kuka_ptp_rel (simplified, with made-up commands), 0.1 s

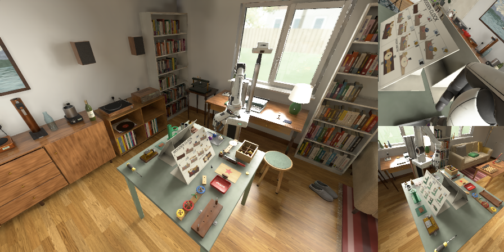R joints -10 -2 133 -75 56 90, 515 -65 181, 2 -13 -99, 58 -81 12, 4, tips 21 49 177, 22 85 179, 9 62 105, -14 57 94, -30 56 85. Torso joints 581. Base. Camera 1767 191 1064, -76 -34 -56, -40 92 -1

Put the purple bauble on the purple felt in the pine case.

PTP_REL {A1 1.06, A2 2.99, A3 -2.31, A4 0.73, A5 3.90, A6 -2.98}
GRIP(4.1)
